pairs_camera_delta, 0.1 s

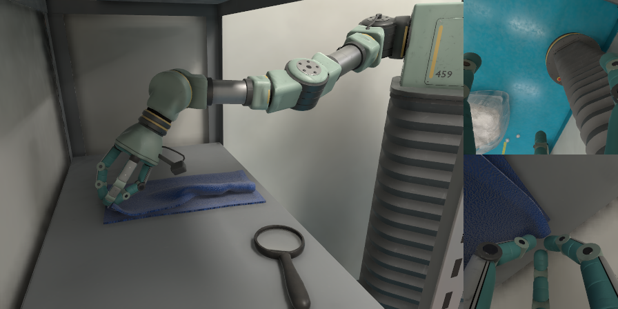R -232 80 618, -51 86 -4, -55 -37 -75, 10, tips 0 -15 147, 11 7 146, -10 6 146. L 563 -46 489, 0 94 34, -90 -15 41, 142, tips 0 82 147, 71 -41 147, -71 -41 147. Camera 1275, 0 -94 -34

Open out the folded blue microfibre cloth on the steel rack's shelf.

R: position x=+0 y=-5 z=-2 grip=+25 thumb thumb_x=+0 thumb_y=-11 thumb_z=-1 index index_x=+12 index_y=+6 index_z=-1 middle middle_x=-12 middle_y=+7 middle_z=+1 | L: position x=+0 y=+0 z=+0 rotation rx=+0.0 ry=+0.0 rz=+0.1
